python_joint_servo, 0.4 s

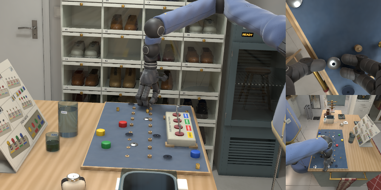R joints 119 61 -128 114 -74 7 76, 656 -450 14, 0 0 -100, 44 90 0, 29, tips 0 -26 159, 15 25 160, -15 25 160. Torso joints 638. Camera 563 1376 610, 6 -96 -29, -100 -8 4
arm.servo_j([2.083, 1.068, -2.233, 1.996, -1.293, 0.128, 1.320])
arm.gripper.move(0.029)
arm.move_thumb(0.000, -0.026, 0.159)
arm.move_index(0.015, 0.025, 0.160)
arm.move_middle(-0.015, 0.025, 0.160)
torso.move(0.638)

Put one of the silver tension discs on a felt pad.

arm.servo_j([2.080, 1.068, -2.234, 1.995, -1.291, 0.128, 1.319])
arm.gripper.move(0.019)
arm.move_thumb(0.000, -0.021, 0.159)
arm.move_index(0.015, 0.019, 0.160)
arm.move_middle(-0.015, 0.019, 0.160)
